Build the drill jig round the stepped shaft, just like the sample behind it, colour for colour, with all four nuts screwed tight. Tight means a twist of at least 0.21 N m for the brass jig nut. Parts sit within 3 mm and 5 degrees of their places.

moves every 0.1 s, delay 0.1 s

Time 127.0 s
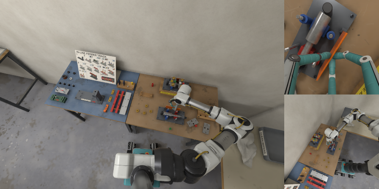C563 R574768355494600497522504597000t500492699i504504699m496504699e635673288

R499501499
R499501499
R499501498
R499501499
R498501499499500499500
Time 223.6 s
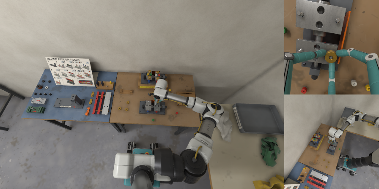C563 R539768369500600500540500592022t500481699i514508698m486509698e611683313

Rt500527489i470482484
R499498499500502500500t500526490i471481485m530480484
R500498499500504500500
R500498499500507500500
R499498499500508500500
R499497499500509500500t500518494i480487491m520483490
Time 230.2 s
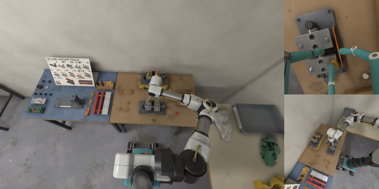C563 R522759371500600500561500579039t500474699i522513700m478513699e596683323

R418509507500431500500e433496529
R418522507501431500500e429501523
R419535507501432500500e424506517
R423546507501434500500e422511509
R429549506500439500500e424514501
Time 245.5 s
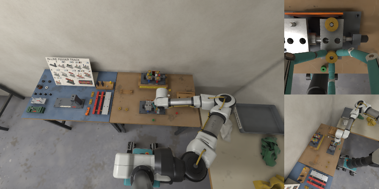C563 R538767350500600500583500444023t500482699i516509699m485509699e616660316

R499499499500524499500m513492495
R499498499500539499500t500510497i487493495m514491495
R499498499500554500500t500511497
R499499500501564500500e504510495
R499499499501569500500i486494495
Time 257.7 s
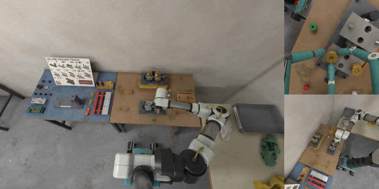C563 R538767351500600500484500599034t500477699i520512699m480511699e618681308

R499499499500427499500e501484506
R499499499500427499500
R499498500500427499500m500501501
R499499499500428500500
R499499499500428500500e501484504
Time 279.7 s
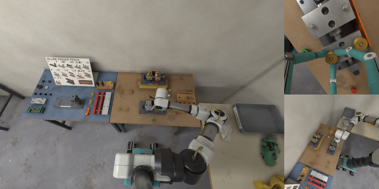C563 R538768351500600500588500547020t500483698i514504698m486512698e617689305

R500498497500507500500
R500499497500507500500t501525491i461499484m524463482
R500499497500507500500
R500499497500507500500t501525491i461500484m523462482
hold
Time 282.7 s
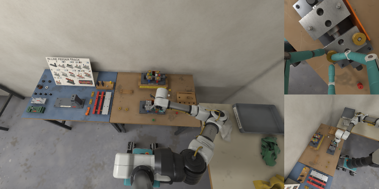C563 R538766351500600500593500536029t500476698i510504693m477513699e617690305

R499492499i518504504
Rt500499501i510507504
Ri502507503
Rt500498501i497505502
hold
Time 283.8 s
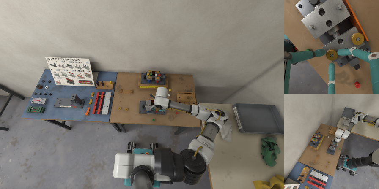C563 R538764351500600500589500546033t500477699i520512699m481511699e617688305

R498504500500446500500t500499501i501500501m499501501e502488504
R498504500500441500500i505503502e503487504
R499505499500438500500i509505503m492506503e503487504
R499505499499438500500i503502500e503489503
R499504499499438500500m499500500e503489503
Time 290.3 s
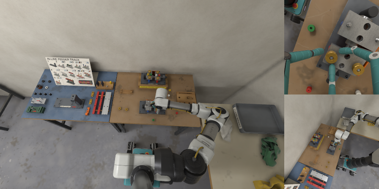C563 R538768351500600500512500599040t500474699i523513700m477514700e617684307

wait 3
Rm500499500
Rt500504500i496498500m504497500
Rt500510500i491495500m509494500
Rt500512500i489494500m511494500
Rt500503500i496497499m505497499
Rt500510496i487492494m514492494
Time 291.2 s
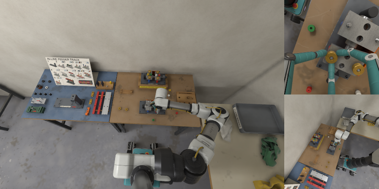C563 R538768351500600500512500599024t500482700i516509700m484509701e617684307

Rt500519491i475485488m526485487
Rt500526489i468481484m534481483
Ri468481484m534481483
R499498499500501500500t500525490i467481483m534480483
R499498499500504500500
R499498499500507500500
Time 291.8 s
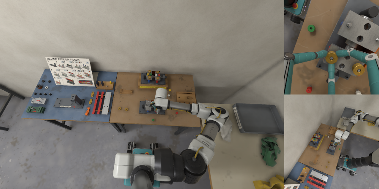C563 R538768350500600500514500599021t500483698i514509699m485509699e617685307

R499498499500508500500
R499498499500508500500
R498498499500508500500
R498498499500509500500
R498498499500509500500
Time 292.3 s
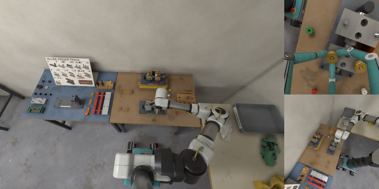C563 R538768350500600500525500597021t500484698i515507699m487510699e617686307

R498498499500509500500i465483483m532477483
R498498499500508500500e502498499
R498498499500508500500i464485483m530475483
R498498499500508500500
R498498499500508500500i463487483m529474483
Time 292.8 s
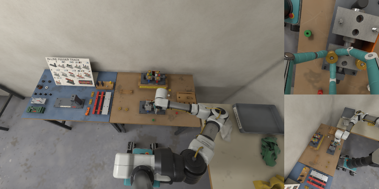C563 R538768350500600500537500593021t500484698i516506699m487511699e617686307

R498498499500508500500
R498498500500508500500i462488483m528472483
R498498500500508500500
R498498500500508500500i461490483m528470483
R499498499500508500500
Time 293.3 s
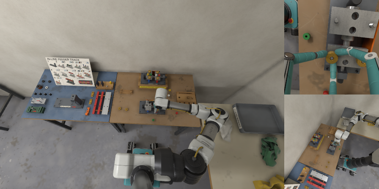C563 R537768351500600500547500588020t500484698i515505698m487512699e616687306

R500498499500508500500i463492484m528468482
R500498498500508500500
R500498498500508500500t500524491i463494484m528466481
R500498498500507499500
R500498498500507499500i462496484m527464481
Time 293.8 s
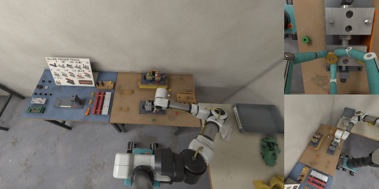C563 R537768350500600500556500583020t500484698i514504698m487513699e617687306

R500498498500507500500
R500498498500508500500i462497484m526463481
R501498498500508500500i462498484m526462480
R501498498500507500500i462499484m525461480
R500498498500507500500t501524491i462500485m525460480
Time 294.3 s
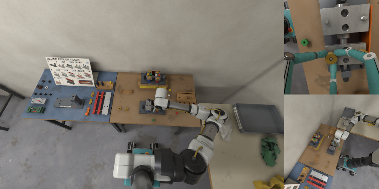C563 R538768351500600500564500577020t500484698i514504698m487513699e617688305

R500498497500507500500
R501499497500507499500t501525491i463502485m524459480
R501499497500507499500
R501498497500507499500t501525491i462503485
R501498497500507500500
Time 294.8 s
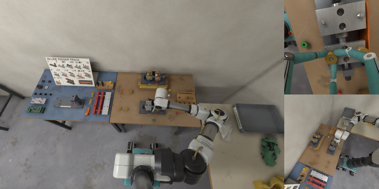C563 R538768351500600500570500571020t500484698i514504698m487513699e617689305

R501499497500507500500t501524491i462505485
R500499497500507500500t501525491i467496486
Rt501529489i497476495m529478484
Rt500522492i506481502m524509496
Rt500519494i508490504m521511498
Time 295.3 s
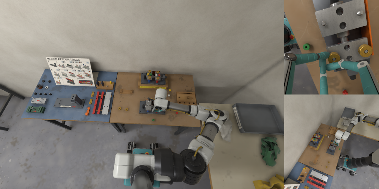C563 R537768350500600500575500566019t500490697i483498687m494481690e617690305

Rt500515496i508497504m517513500
Rt500510497i512499505m512515501
Rt500506498i516502507m508517503
R500500500500500500500t500505498i517502507m506518503
hold
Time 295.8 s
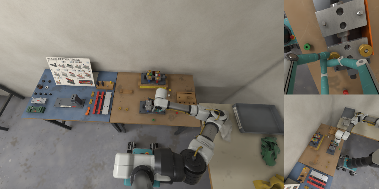C563 R538768350500600500575500566015t500490698i486499689m492484693e617689306

Rm507516502
Rt500504499
R500501502
Rt500501500i517502508m505515503
Rt500499500i519503508m503516504
Rt500498500i520504509m501517504
Rt500497500i521505509m501516503
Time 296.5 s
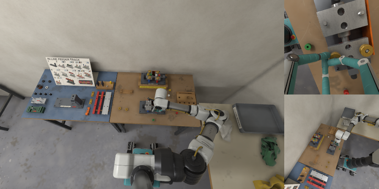C563 R537767350500600499575501566011t500491698i489501690m491489696e617690306

Rt500500501i518503509m503514503
Rt500499501i519504509m502514503
hold
Rt500501500m506506499
Rt500501500
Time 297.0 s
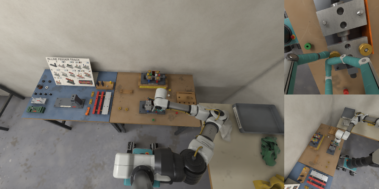C563 R537767350500600499575501566010t500489699i491501690m485500700e616689306

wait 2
Rt500493499i514509507m495511500
Rt500495498i515509507
Rt500493498m494511499
Rt500489501i515508507m495505500
hold
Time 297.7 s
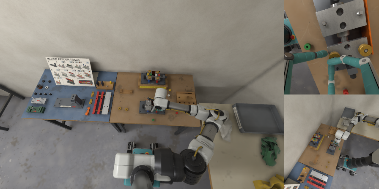C563 R536767350500600499575500566024t500479698i490501689m478512699e616689306

Ri516507507
hold
Ri516506507
Ri516506507
hold
Ri516507507
R499502500
Ri515508507
R499502499i514510507
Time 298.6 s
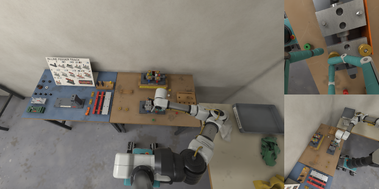C563 R537767350500600500575500566027t500473699i495502689m477513700e616689306

R500499499i514511507
R500495500i513511506
R500493500i514511506
R500491500i514511505
Ri516509505
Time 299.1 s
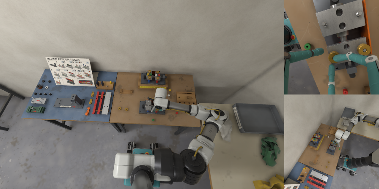C563 R537765350500600500575500566033t500473699i508513695m477513700e616689306

Ri517507504
R499498498i509499502
Ri502495501
Ri498494500
hold
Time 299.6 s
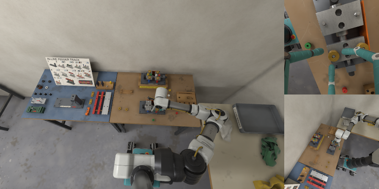C563 R537764350500600500575500566042t500473699i524516700m477513700e617688306

hold
R498499499i500499500
hold
hold
hold
R501499501500490500500t500502501i499499500m501499500
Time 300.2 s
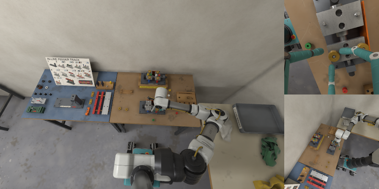C563 R537764350500600500575500566041t500473699i523514700m477513700e617688306

R503500503500479500500t500503500i495497499m506497499
R503503503501464500500t500501500i499499500m501499500
R501507501501453500500e504491501
R500508499500447500500e502490503
R499507499500448500500m499501500e502490503
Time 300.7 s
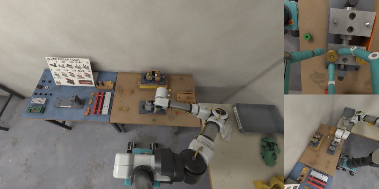C563 R538766351500600500532500595037t500475699i522512699m479512700e617685307

R499505499500457500500
R499503499500469500500
R499501499500483500500
R499500499
R499499499500498500500
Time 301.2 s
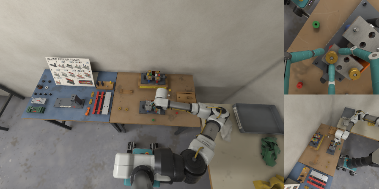C563 R538768351500600500490500599038t500474699i522512699m478513700e617684307

hold
R499499499
Rt500503500i498499500m503498500
Rt500508500i493496500m507496500
Rt500512500i490494500m510494500
Rt500504499i495497499m505497499
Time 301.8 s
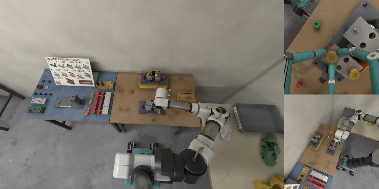C563 R538768351500600500489500599025t500481700i516509700m483510700e617684307

Rt500511496i485492494m516491494
Rt500521491i472485487m529483486
Rt500527489i466481483m535479482
hold
Rt500525490m533479483
R498498499500502500500
R499498499500505500500i466482483
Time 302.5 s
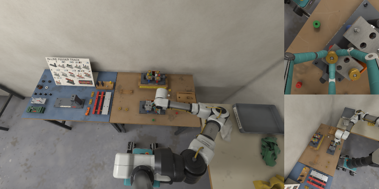C563 R538768350500600500489500599021t500484698i515508699m486510699e617684307

R499498499500507500500
R498498500500508500500
R498498500500508500500i465483483m532477483
R498498500500507500500
R499498499500507499500
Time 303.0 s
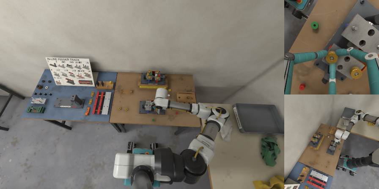C563 R537768351500600500499500600021t500483698i515507699m486511699e617685307

R499498499500507499500t500522492i469488487m528477486
Rt500524491i467488485m529475484
Rt500525490i465487483m530474482
Rm530473482
Ri464488484
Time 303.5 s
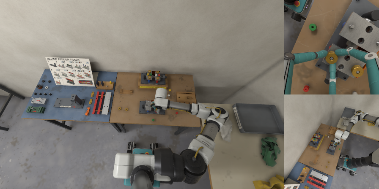C563 R538768350500600500506500600021t500484698i515506698m486511699e617685307

hold
hold
Ri464489484m529472482
hold
R500497499i464490484m529471482
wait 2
Rt500512496i481495493m516485493
Rt500501500i500500501m501500500
Rt500499500i501500500m499500500
Rt500499500i501501500m498500500
Rt500499500i500501499m498500500
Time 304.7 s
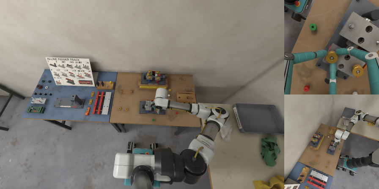C563 R538768350500600500506500600027t500481698i518507699m484512699e617685307

Rt500498499i501501499m498501499
Rt500494500i504504500m495502500
Rt500493501i504505500m495501500
Rt500496502i503504501
Rt500499501
Rm499500500
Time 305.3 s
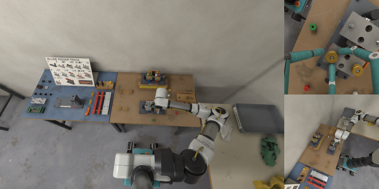C563 R538768351500600500506500600039t500474700i523513700m478513699e617685307

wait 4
R498500499
hold
hold
hold
Rt500503500i497499500m502498500
Rt500509500i492496500m506496500
Rt500512500i489494500m510494500
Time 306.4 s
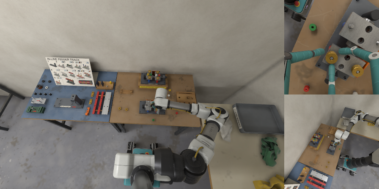C563 R538768351500600500506500600032t500478700i519511700m480512699e617685307

Rt500501500i498499500m501499500
Rt500508497i489494496m511494496
Rt500519492i476486489m524486489
Rt500529488i465480482m535480483
Rt500527489
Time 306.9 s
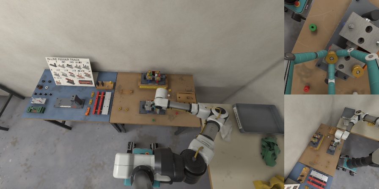C563 R538768350500600499506501600021t500484698i514510699m484509699e617685307

Ri467479483
Ri468479483
R499498500501501500500
R499498500501503500500
R499498500500505500500
R499498500500506500500
R499498500500506500500
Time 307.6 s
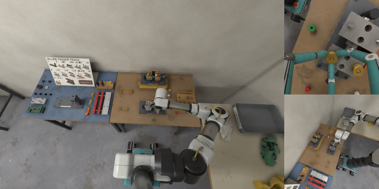C563 R538768351500600500511500599021t500484698i514508698m485509698e617685307

R499498500500506500500
R499498500500507500500
R499498500500507500500
R499498499500507500500
R499498499500507500500i465482483
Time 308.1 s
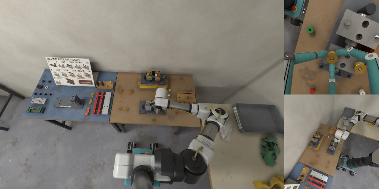C563 R538768351500600500521500598021t500484698i516507699m486510698e617686307

R498498499501507500500
R498498500501507500500i464483483m531478484
R498498500500506500500
R499498500500506500500
R499498500500506500500i464485483m530476484
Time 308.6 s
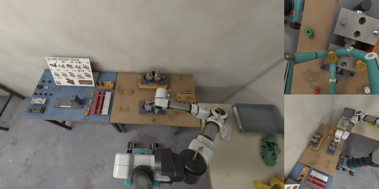C563 R538768351500600500530500595021t500484698i516506699m487511698e617687306

hold
Ri463487483m529475484
hold
Ri462488483m528474484
hold
R498498500500501500500
R498498500500503500500i461489483m527473484
R498498500500505500500
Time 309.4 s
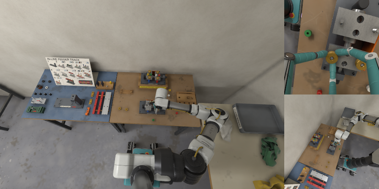C563 R538768351500600500534500594021t500484698i516506698m487511698e617687306

R499498500500506500500e502497500
R499498500500506500500i461490483m527471483
hold
hold
Ri460492483m526470483
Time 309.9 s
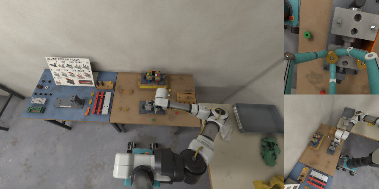C563 R538768351500600499539501592021t500484698i515506698m487511698e617687306

hold
hold
R499498500501503500500t501525490i460492483m526469483
R499498500501505500500
R499498499500507500500t501526490i460493483m525468483
R499498499500507500500
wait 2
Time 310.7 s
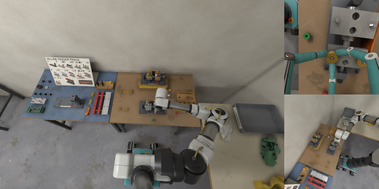C563 R538768350500600500545500589021t500484698i516507699m486510698e617687306

Rt501526490i459494482m525468483
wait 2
Rt501513496i480494493m515486493
Rt500501500i500499500m501500500
Rt500499500i501500500m499500500
R498499500t500499500i500501500m498500500
Rt500499500i500502500m498500500
Rt500498500i502502500m498500500
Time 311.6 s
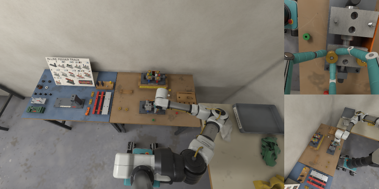C563 R538768351500600500546500589026t500481699i518507699m484512699e617687306

Rt500494500i505504500m494502500
Rt500493500i504504500m495501500
Rt500496500m496501500
Ri501502500
hold
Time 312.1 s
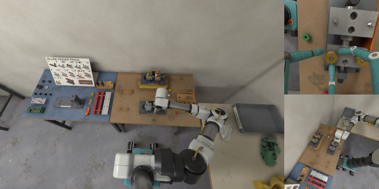C563 R538768351500600500547500588039t500474699i522513699m478513699e617687306

hold
Rt500504501i495498501m504497501
Rt500510501i491495501m509494501
Rt500511500i490494500m510494500
Rt500504499i495497498m505497498
Rt500513495i483491493m517490493
Rt500522491i471484486m529483486
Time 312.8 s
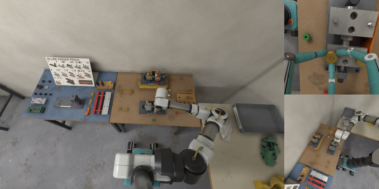C563 R538768351500600500547500588025t500481700i516509700m484510700e617687306

Rt500519493i475486489m525485489
Ri476487490m524484489
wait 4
R500498499
hold
hold
R500498499500507499500t500522492i471485487m529480486
R500498499500514499500t500525490i467484484m532478483
R500498499500519500500t500526489i465483483m534477482
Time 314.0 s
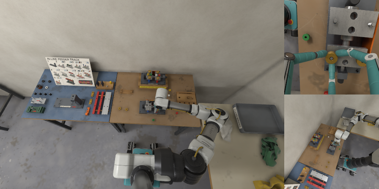C563 R538768351500600500550500587022t500483698i515507699m485510699e617688306

R500498499500520500500i465484483m533476482
R500498499500520500500i464486483m531474483
R500498499500519500500t500525490i462488483m529472483
R499498499500514500500
Ri461491483m527469483
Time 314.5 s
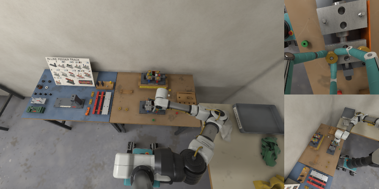C563 R538768350500600500572500569021t500483698i516504699m488513699e617690304

hold
Ri460491483m527470483
hold
Rt500519493i469493488m523481488
Rt500507498i490497497m508493497
Rt500499500i501499500m500501500
Rt500499500i501499500m499501500
Rt500498500i501500500m498500500
Rt500498500i501501500m498500500
Rt500495500i505504500m495502500
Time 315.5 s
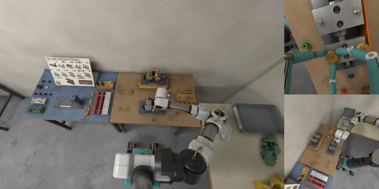C563 R538768351500600500575500566027t500480698i519506699m484512699e617690305

Rt500494501i505505500m494502500
Rt500496501i503505500m495501500
hold
hold
Rt500499500i500501500
Rm499500500
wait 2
Rt500509501i491495501m508495501
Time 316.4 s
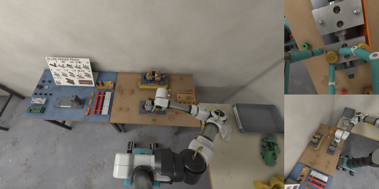C563 R538768351500600500575500566040t500474699i523513699m477514699e617690305

Rt500507502i493496502m507496502
Rt500508501i492496501m507495501
Rt500510499i492496501m509494499
Rt500511499i492496501m510494499
Rt500512499i491495500m510494499
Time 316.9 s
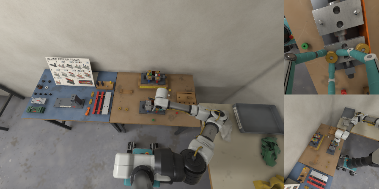C563 R538767351500600500575500566024t500482701i515509702m484510701e617690305

R500501499t500513498i491494499m511493498
Rt500517495m512492497
Rt500518494
Rt500518494
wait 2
R501500500
R501498500
R501496500
R500495500
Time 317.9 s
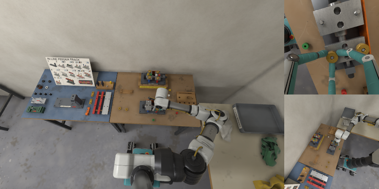C563 R538767351500600500575500566022t500484702i516510704m484510703e617689305

R500493500
R500492500t500516495
Rt500518494i490494498
hold
Ri489494498
